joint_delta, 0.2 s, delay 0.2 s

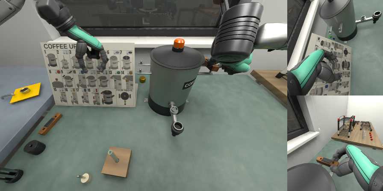R joints 136 53 -106 127 -123 109 -21, 546 -234 981, 64 1 -77, 13 -99 9, 15, tips 15 30 125, 23 56 124, 6 64 125, -10 42 58, -21 41 52. L joints 103 53 -64 96 95 -92 -9, 544 206 959, -16 21 -97, -58 77 26, 39, tips 16 -20 125, 24 -74 126, 6 -73 125, -10 -40 66, -22 -39 59. Torso joints 134. Base. Head 2 30. Camera 210 3 1168, 69 3 -72, 3 -100 -1

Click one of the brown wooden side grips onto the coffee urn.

R489505481530452500534485t499506499i500500500m500494498r500500500l500500500 L500500500500500500500501t500500500m499499500r500500500l501500500 B500500500
